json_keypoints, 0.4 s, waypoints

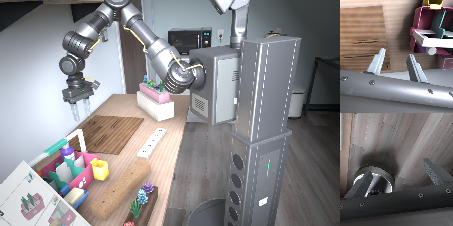R 506 -417 35, 0 0 -100, 0 -100 0, 110. L 255 606 212, 0 0 -100, -57 82 0, 48. Camera -721 677 604, 83 -39 -40, -44 -90 -4
{"right": {"points": [505.6, -416.6, 154.9, 505.5, -351.6, 34.9, 505.5, -481.6, 34.9]}, "left": {"points": [255.1, 605.4, 331.6, 235.6, 633.8, 211.8, 274.5, 578.0, 211.5]}}

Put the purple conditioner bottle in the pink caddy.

{"right": {"points": [505.3, -416.6, 155.1, 505.3, -351.5, 35.2, 505.4, -481.5, 35.1]}, "left": {"points": [288.9, 560.5, 318.9, 269.6, 588.5, 198.8, 308.5, 532.6, 198.9]}}
